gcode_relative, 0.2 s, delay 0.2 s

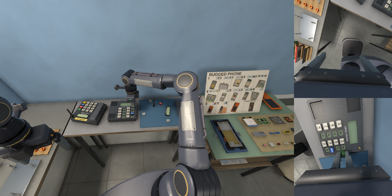R 581 -129 86, 0 -1 -100, 92 -38 0, 14. L 300 232 289, 0 0 -100, 0 -100 0, 110. Base. Camera 48 -28 703, 65 -25 -72, -35 -93 0

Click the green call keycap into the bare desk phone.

T1 G91 G1 X0.7 Y0.1 Z-5.6 A0.0 B0.0 C0.0 S0.0
